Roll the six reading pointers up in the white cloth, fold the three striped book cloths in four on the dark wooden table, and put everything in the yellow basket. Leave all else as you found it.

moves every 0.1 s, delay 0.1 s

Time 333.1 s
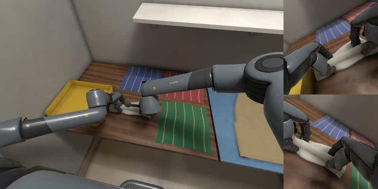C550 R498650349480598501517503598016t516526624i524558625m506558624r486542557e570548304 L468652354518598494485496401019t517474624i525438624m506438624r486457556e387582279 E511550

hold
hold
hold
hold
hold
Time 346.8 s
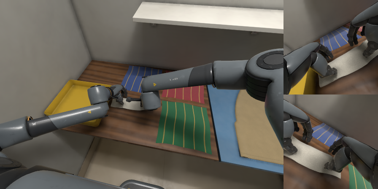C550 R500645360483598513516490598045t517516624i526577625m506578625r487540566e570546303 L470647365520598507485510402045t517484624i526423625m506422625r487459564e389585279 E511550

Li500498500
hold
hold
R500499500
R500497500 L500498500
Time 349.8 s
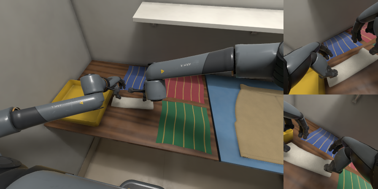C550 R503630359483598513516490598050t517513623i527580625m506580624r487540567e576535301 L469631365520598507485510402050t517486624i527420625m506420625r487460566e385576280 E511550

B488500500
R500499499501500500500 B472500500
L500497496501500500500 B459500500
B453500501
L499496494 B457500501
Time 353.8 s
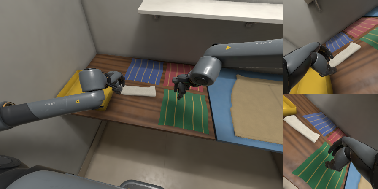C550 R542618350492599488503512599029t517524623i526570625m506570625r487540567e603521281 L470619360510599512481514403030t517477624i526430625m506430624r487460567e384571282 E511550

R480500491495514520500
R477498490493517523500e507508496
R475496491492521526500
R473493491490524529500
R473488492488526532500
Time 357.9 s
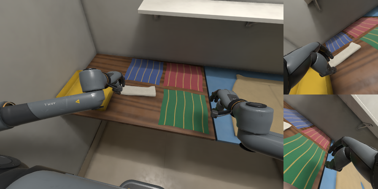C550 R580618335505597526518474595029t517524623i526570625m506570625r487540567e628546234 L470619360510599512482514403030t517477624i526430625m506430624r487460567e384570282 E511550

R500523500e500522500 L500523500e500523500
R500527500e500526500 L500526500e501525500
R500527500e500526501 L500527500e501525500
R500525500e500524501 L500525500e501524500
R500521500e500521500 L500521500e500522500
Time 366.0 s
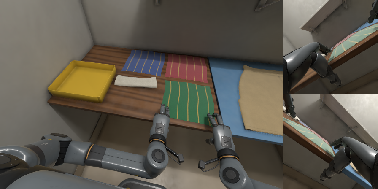C550 R576638315512576564514435575096t517487622i529606623m506607625r487540567e627565225 L524639326512577563486564425096t517513622i529396624m506393625r487460567e426612284 E511550

R500506501 L500506502
R500503500 L500503501
hold
hold
R500500500
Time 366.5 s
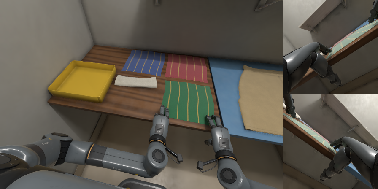C550 R576641315512576564514435575096t517487622i529606623m506607625r487540567e626567225 L524642327512577563486564425096t517513622i529396624m506393625r487460567e426612285 E511550

hold
R500501500 L500501500
R500502500 L500503500
R500502500 L500504500
R500502500 L500504500
R500502500
R500502500
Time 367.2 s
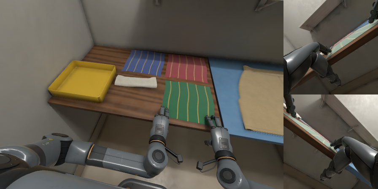C550 R576642315512576564514435575096t517487622i529606623m506607625r487540567e626568226 L524642327512577563485564425096t517513622i529396624m506393625r487460566e426612285 E511550

R500502501
R500502501 L500503501500500499500
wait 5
Rr500500499
hold
hold
Rr500499500
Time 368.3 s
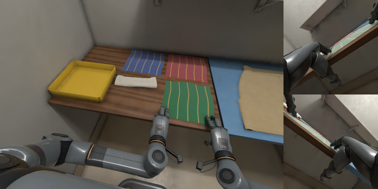C550 R576642315512576564514435575096t517487622i529606623m506607625r487540566e626569226 L524642327512577563486564425096t517513622i529396624m506393625r487460566e426612285 E511550

Lr500500502
hold
Rr500500501
Lr500501502
hold
R500501501
hold
Lr500500501
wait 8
R500500501498500501500 L500503501498500500500
R500499501496500501500 L500502501496501500500
R500498502494499501500 L500501501494501501500
R501496501493500501500 L499499501493500501500
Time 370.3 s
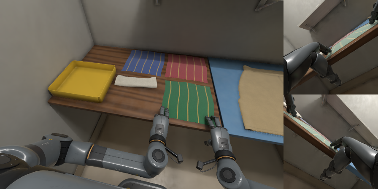C550 R576642315512578561515437577096t517487622i529606623m506607625r487540567e626568226 L524642327512578561485562423096t517513622i529396624m506393625r487460567e426612285 E511550

R501496501492500502500 L499498500493500501500r500500501
R500496501493500502500 L500497500494500501500
R499496500494500501500m500499500 L500497499494500501500i500498499r500500499
R499497500495500501500 L500498499495501501500
Li500497499
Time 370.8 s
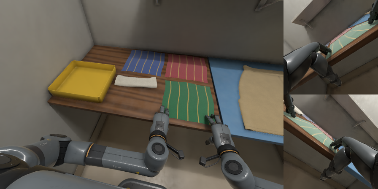C550 R576640315509586551516448584096t517487622i529606623m506607625r487540567e627562225 L524641326510586551484552416096t517513622i529395624m506393625r487460567e425612284 E511550

Lm500501500
hold
Li500499500
hold
R500501500 L500501500i500501500
R500502500 L500502500
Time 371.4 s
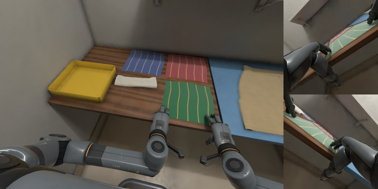C550 R576640315509587549516450585096t517487622i529606623m506607625r487540567e627561225 L524641326510587549483550415096t517513622i529393623m506392624r487460567e425612284 E511550

R500503500 L500503500
L500504500
R500502500
Lm500503501
L500503501m500504501
hold
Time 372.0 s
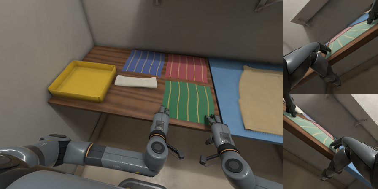C550 R576641315509586550516450585096t517487622i529607623m506608624r487540567e627562225 L524642326510586550483551416096t517513622i529393623m506391624r487460567e425612284 E511550

Ri500499500 Lm500505501
Rm500497500 Li500501501
Rm500497501 Lm500506502
R500502499 L500503499i500502500
R500502497i500499500m500497501 L499503498
R499502494i500498500m500496501 L499503495i500503500m500507502
R499502492i500497501 L498503491i500504501
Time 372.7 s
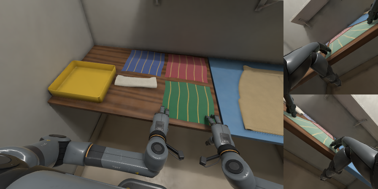C550 R576641314509586550516450585096t517487622i529607623m506609624r487540567e627562225 L524642325510586550483551416096t517513622i529394623m506390624r487460567e425612284 E511550

R498502490i500495502m500495501 L498503489i499505502m500508502
R498502488i499493502 L497503488i499507503m500509502
R498502488i499492502m500495501 L497503488i499509503m500509501
R499503488i499491503m500495501 L497504488i499510503
R498503488i499490503 L498504488i499510502
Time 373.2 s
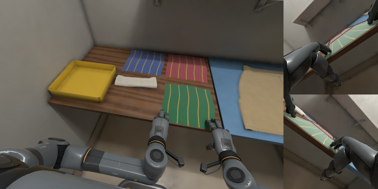C550 R575640309509586550516449585096t517487622i529604623m506607625r487540567e627561223 L523641320510586551483552416096t517513622i529396624m506393625r487460567e424613281 E511550

R498503487i499489503 L497504487498499501500i499510502
R499503487i499488503 L497504487i499510502
R499503489i499488503m500498500 L498504488i499510502
R499503491i499488503 L498504491m500504501
R500504493 L498504494i499511503m500503501
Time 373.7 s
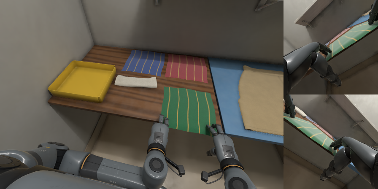C550 R574640303509586551516449584096t517487622i529602625m506604625r487540567e627559221 L522641314510586551484552416096t517513622i529399624m506396625r487460567e424614278 E511550

R500504495m500502500 L499504496m500502501
Rm500503500
Lm500501500
hold
Li499510502m500501500
Lm500499500
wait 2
Li499510502m500499500
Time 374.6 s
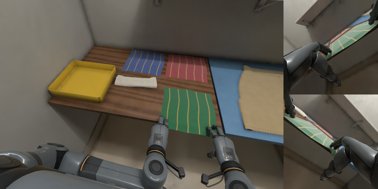C550 R574640301509586550516449584096t517487622i529602625m506607625r487540567e627559220 L522641312510586550484551416096t517513622i529398625m506394625r487460567e424615277 E511550

Lm500499499
Lm500499499
hold
Li499511502m500499500
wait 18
R501500500 L500500499
R501497500 L500497499
R501497500 L500498500499500500500i499509502
R501500500500500499500t500502501i499491502m500498500 L500500501501500500500t500498501i500501501m500502500
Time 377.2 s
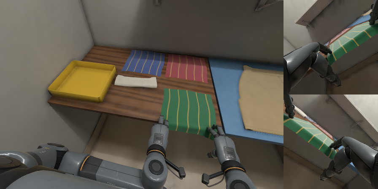C550 R573639301509586550516449585096t517487622i528597626m506607625r487540567e627557220 L522640312510586550484551415096t517513622i528404626m506393624r487460567e424615277 E511550

R501501501502500499500i499493501 L500501502i500497500
R501502502t500504501i499493501m500496499 L500501502502500500500t500498501i500496499m500503500
R502502503501500500500t500503501i500495501m500497500 L500501503502500500500m500501500
R502502503502500499500t500501500i500502500 L501501504502500500500t500496501m500503500
R502502505502500499500t500503501i501507498 L501500505502500499500t500498500i500498499m500502500
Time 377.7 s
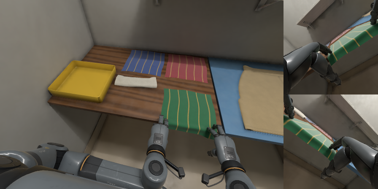C550 R574638302510584553515446583090t517491623i528592627m506603624r487540567e627558220 L522640313510584553484554417096t517511623i528401625m506395624r487460567e424614278 E511550

R502502506502500500500t500508502i501505499m500497501r500500499 L501500505502500499500t500492502i500503500m500506500r500499499
R501501507502500500500t500504501i501505498m500498500 L501501506502500500500t500496500i500502499r500499500
R501500507502500499500t500505500i500502498m500496500 L501501507502500500500t500495501i500501500m500502500
R502500507502500499500i500501498m500497499 L502500507503500499500t500490501i500503501m500504501r500500498
R502500508502500499500t500502499i500499498m500496499r500500501 L502500508t500497500i500504500m500505500r500501500
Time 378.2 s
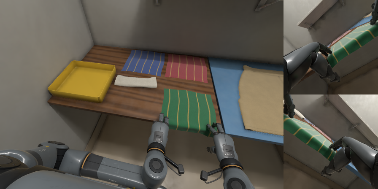C550 R575639305511582556515443581083t517497624i528596627m506599625r487540566e627561220 L522640316511582556484557419085t517503624i528403625m506401624r487459566e424614279 E511550

R502501509502500500500t500503499i500497498m500496499 L502501509502500500500t500498499i500504500
R502501509502500500500t500504500i500499499m500495500 L501501509502500500500t500500499m500505500e502498507
R502501510502500499500t500504500i500496500m500494501 L502500510502500499500t500498499i500503499m500504500r500500501e502497508
R502501511503500499500t500506501m500496501r500500499 L502501511502500499500t500496500i500502500r500499500
R503501511t500502500m500498500r500500499 L502501512503500500500t500498500i500501500
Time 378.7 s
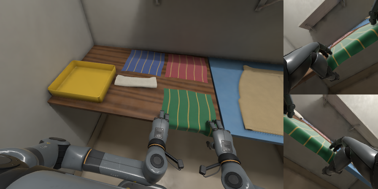C550 R576639311512580559514440578073t517502624i528593625m506592625r487540567e627563222 L523640322512580559485560422073t517498623i528409625m506408625r487460567e424613281 E511550

R502500511502500500500t500504500i500495500m500495500 L502501510503500500500t500495500i500504500m500505500
L501500506
R500499500t500504500i500495500m500495500r500500501 L500499500t500495500i500504500m500505500
R500498497t499504500i500495500m500495500 L499499498t500496500i500505500m500505500
R500498497i500495500m500495500 L499498497t500495500i500503500m500503500
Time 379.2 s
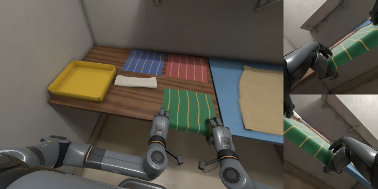C550 R576639314512578561514438577063t517507624i527587625m506587625r487540567e627565223 L524640325512578562485563424063t517492623i527413625m506413625r487459566e425612283 E511550

R499498498t500504500i500495500m500495500 L500498498t500487499i500507500m500506499r500500498
R499498498t500504500i500495500m500495500 L500498498t501480498i499510500m500510499r500500497
R500498498i500495500m500495500 L500498498t501480497i499511499m500511498
R500498498t500504500i500495500m500495500 L499499498t501484498i499511499m500511499r500500497
R499498498t500504500i500495500m500495500 L499499498t500490498i499510499m500510499r500500497
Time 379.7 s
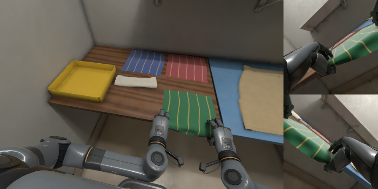C550 R576638313512578561514438577050t517513624i526579625m506580625r487540567e627564223 L524639324512578562485563424033t518473622i526423624m506423623r487459563e425613283 E511550

R499498498t500504500i500495500m500495500 L499499498t500497500i500506500m500507500
R500498499t500504500i500496500m500495500 L500500499t500502501i500503500m500504500r500500497
R500498499t500504500i500495500m500494500 L500500499i500502500m500503500r500499499
R500498498t500504500 L499499499t500501501i500503500m500503500
R500498498t500505500i500495500m500495500 L499499498t500498500i500503500m500504500r500500502
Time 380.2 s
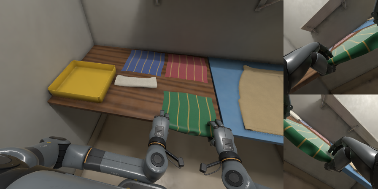C550 R576637312512578561514438577037t517518624i526572625m506573625r487540567e627563222 L524638323512578562485563424026t518471623i526430624m506428624r487459560e425613282 E511550

R499498498t500505500 L499499498t500496500i500504500m500504500r500500501
R499498498t500505500i500495500m500495500 L500498498t500495499i500504499m500505499
R500498498t500505500 L500498498t500494499i500505499m500505499
R500498498t500505500i500495500m500494500 L500498498t500494498i500505499m500505499r500500499
R499498498t500505500 L500498498t500494498m500505499
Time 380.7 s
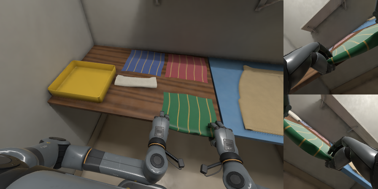C550 R576635311512578561514438577024t517525624i525566625m506566625r487540567e627562222 L523637321512578562485563424014t518465622i525435624m506434623r487459561e425613282 E511550

R499498498t500505500i500495500m500495500 L499497499t500494498i500504499m500505499
R500498499t500505500 L499497499t500495499i500503500r500499499
R500498499t500504499m500497499r500500499 L500498499t500495499i500504499m500503499r500499498
R499498498t501511496i500494498m500493497r500500497 L500498498t501495499i500504500m500503500
R499498498t502518494i499491497m500490496 L500498498t501494498i500504499m500504499
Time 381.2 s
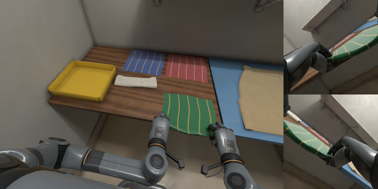C550 R576634310512578561514438577011t517532623i525560625m506560625r487540567e627561221 L523636321512578562485563424001t518457620i525441623m506440622r487458559e424613281 E511550

R500498498t502517494i499491497m500491496r500500497 L499498498t501494498i500504499m500504499r500500499
R500498499t501511496r500500497 L499498498t501493498i500505499m500504499
Rt501511496r500500497 Lr500500499
Rm500494498r500500497 Lt501493497i500506498m500503499
Ri499493498r500500497 Lt501492497i499507498m500504499r500499499
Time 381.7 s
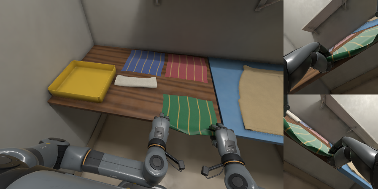C550 R576634309512578561514438577000t518540621i524557624m506555623r487540562e627560221 L523635320512578562485563424000t518456620i525441624m506444622r487458557e424613281 E511550

Rt501512496
Ri499492497m500494497r500501497
Rm500493497 Lt501491497i499508498m500504499
Rt501513495
Rr500501499
Lt501489496i499508497m500504498
Rr500501499 Li499509497
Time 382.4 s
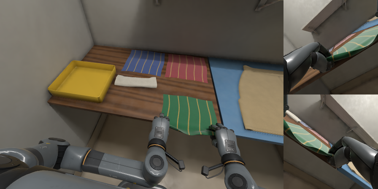C550 R576634309512578561514438577000t518541621i524556624m506554623r487542557e627560221 L523635320512578562485563424000t518456621i524442624m506445622r486457557e424613281 E511550

Rr500501499
Lm500505498
hold
Lt501489495
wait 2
R500499500t501511496i499493498m500495497r500500501
R500498500t500503499i500498499m500499499r500499505
Rt499492502i501506501m500508501r500497507
R500499500i500505501m500507501r500499505
Rt499485502i501511501m500512501r500500506
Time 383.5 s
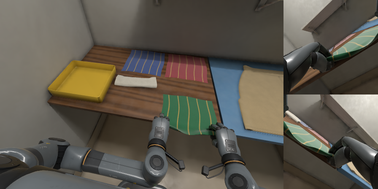C550 R576633309512578561514438577003t517538622i525558624m506558624r487541562e627559221 L523635320512578562485563424000t518456621i524442624m506446622r486457557e424613281 E511550

R499499500499500500500t500494501i500503500m500504501r500500504
Rt500492500i501506500m500506500
R500500500499500500500t500498500i500501500m500501500
R500500500499500500500t500493500i501507500m500507500
R500500500499500500500t500498500i500502500m500502500
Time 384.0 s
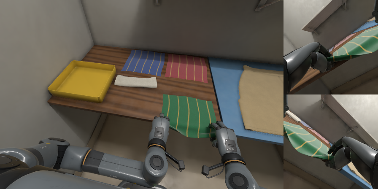C550 R575633309512579560514439578023t517527623i525566625m506566624r487540566e627559221 L523635320512578562485563424000t518456621i524442624m506446622r486457557e424613281 E511550

R500500500499500500500t500493500i501507500m500507500
R500500500498500501500t500498500i500502500m500501500
Rt500493500i501507500m500507500
Rt500498500i500502500m500502500
R499500500499500500500t500493500i501507500m500507500
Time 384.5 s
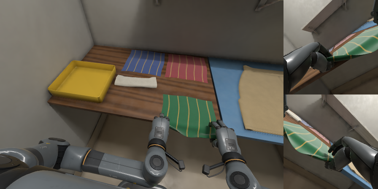C550 R575633309511581558515441579037t516520623i526574625m506574625r487540566e627558221 L523635320512578562485563424000t518456621i524442624m506446622r486457557e424613281 E511550

Rt500498500i500501500m500502500
R500501501499500500500t500493500i501506500m500507500
Rt500498500i500501500m500501500
R500501500499500500500t500493500i501507500m500506500
R500501500498500500500t500498500i500502500m500501500
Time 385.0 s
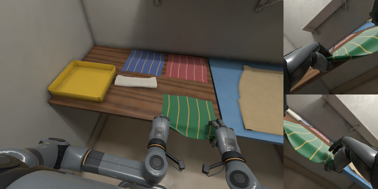C550 R575633309511581557515442580049t516514624i526579625m506580625r487540566e627558221 L523635320512578562485563424000t518456621i524442624m506446622r486457557e424613281 E511550

R500502500t500493500i501507500m500507500
R500502500499500501500t500498500i500501500m500502500
Rt501493500i501506500m500507500
R500501500499500500500t501498500i500502500m500502500
R500502500t500493500i501507500m500507500
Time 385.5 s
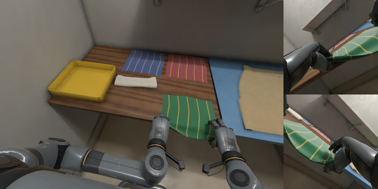C550 R575634309510583555515444582063t517507624i527586625m506587625r487540566e627558221 L523635320512578562485563424000t518456621i524442624m506446622r486457557e424613281 E511550

R499502500499501500500t500498500i500502500m500502500
R500502500t500493500i501507500m500507500
R500502500498500500500t500497500i500502500m500502500
R500502500t500493500i501507500m500507500
R500502501499500501500t500497500i500503500m500503500
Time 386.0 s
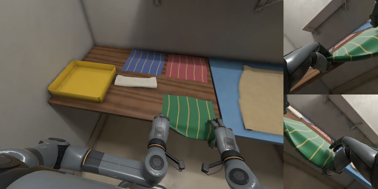C550 R575636309511584553515446583076t517500624i528593625m506593625r487540566e627558221 L523635320512578562485563424000t518456621i524442624m506446622r486457557e424613281 E511550

R500503501499500501500t500493500i501508500m500508500
R500503500499500500500t500497500i500503500m500503500
R500503500499500500500t500493499i501505500m500508500
R500502500499500500500t500497500m500503500
R499502500499500500500t500494498i501506498m500507499
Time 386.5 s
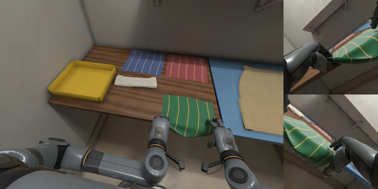C550 R575637309510585551516448584093t516492623i529601625m506602625r487540566e627559221 L523635320512578562485563424000t518456621i524442624m506446622r486457557e424613281 E511550

R499503500499500500500m500504500
R500503500499500500500
R500502500m500501500
R500501500499500500500
R500501500
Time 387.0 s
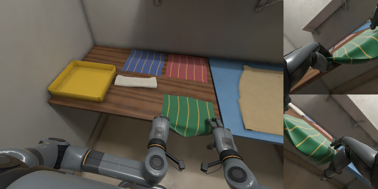C550 R575639309510586550516449585096t516487622i529606623m506607625r487540566e627560222 L523635320512578562485563424000t518456621i524442624m506446622r486457557e424613281 E511550

hold
hold
hold
hold
R500501500
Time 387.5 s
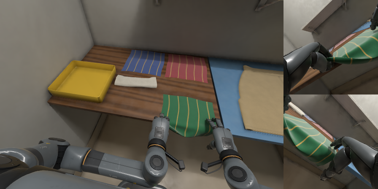C550 R575639309510586549516450585096t516487622i529606623m506607625r487540566e627560222 L523635320512578562485563424000t518456621i524442624m506446622r486457557e424613281 E511550

R500502500
R500503500
R500503500
R500502500
R500502500
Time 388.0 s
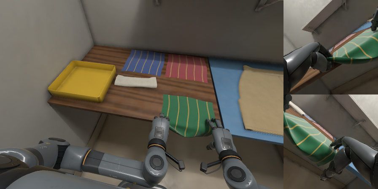C550 R575640309510586549516450585096t516487622i529606623m506607625r487540566e627561222 L523635320512578562485563424000t518456621i524442624m506446622r486457557e424613281 E511550

R500502500
hold
R500501500
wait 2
R500501500
R500502500
hold
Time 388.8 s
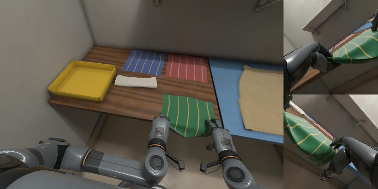C550 R575641309510586550516449585096t516487622i529606623m506608624r487540566e627561222 L523635320512578562485563424000t518456621i524442624m506446622r486457557e424613281 E511550

Rm500498501
Lt501490496
Ri500499500 L500499501t500496499i500505498m500501500r500502503
R500502500i500498501 Lt500507502i500498500m500494502r500501505
Ri500496501m500497501 L501498500t499513502i501495500m500491502r500502508
Ri499494502 L501498500499500500500t499513502
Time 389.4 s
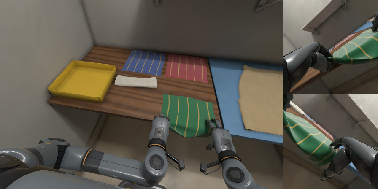C550 R575641309510586550516449585096t516487622i529607623m506608624r487540566e627562222 L523634320512578562485563424000t517458622i525442624m506443624r487458560e424613281 E511550

Ri499493502 Lt499512501i501493500m500492500r500501505
Ri499492502 L500500500499500500500t500505500i500497500m500497500
Ri499491502 L500500500499500500500t500506500i501494500m500494500
Ri499490502m500497500 L501500500499500500500i500496500m500497500
Ri499489503 L501500500499500500500t500506500i501494500m500494500
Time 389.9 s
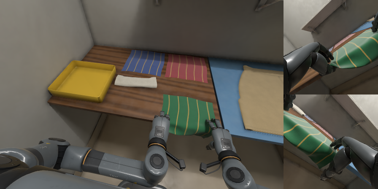C550 R575640310510586550516449584096t516487622i529604623m506607625r487540566e627562222 L523634320512579560485561423023t517473623i525434624m506433624r487459566e424613281 E511550

Ri499488503 L501500500498500500500m500497500
R500502499i499487503 Lt500506500i501494500m500494500e501499503
Rm500500501 L500500500499500501500i500497500m500496500
Ri499488503m500502500 L500501501499500501500t500506500i501494500m500494500
Li500497500m500497500
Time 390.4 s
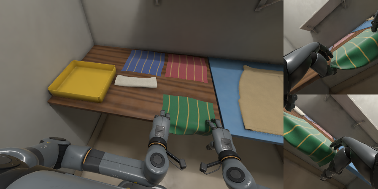C550 R575640310510586551516448584096t516487622i529602624m506606625r487540566e627561222 L523634320511581558485559421038t516481623i526426624m506425624r487459566e425613282 E511550

R501503499 L501500500499500500500t500506500i501494500m500494500
R501503500 L501500500498500500500t500504500i500497500m500497500
L501501500t500506500i501494500m500494500
R501503499 L501501500499500500500t500503500i500497500m500497500
R501502499 L501501500t500506500i501494500m500494500
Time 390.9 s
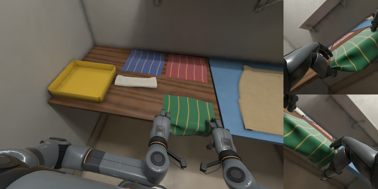C550 R575640310510586551516448584096t516487622i529601625m506607625r487540566e627561222 L524634320511582557485558420052t516487623i527419624m506419624r487459566e425613282 E511550

L501501500499500500500t501503500i500497500m500497500
L500502500t501506500i501494500m500494500
L500502500498500501500t500502500i500498500m500498500
Lt500506500i501494500m500494500
L501501500499500500500t500502500i500498500m500498500
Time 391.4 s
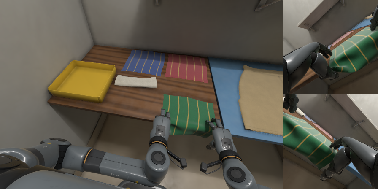C550 R575639310510586550516449584096t516487622i528600625m506607625r487540566e627561222 L524635320510583555484556418063t517493623i527413624m506413624r487459566e425613281 E511550

L501502500499500500500t500507500i501494500m500493500
R500502499 L501502501t500502500i500498500m500498500
L501502501499500500500t500507500i501493500m500493500
L501503500t500502500i500498500m500498500
L500503500498500500500t500507500i501493500m500493500
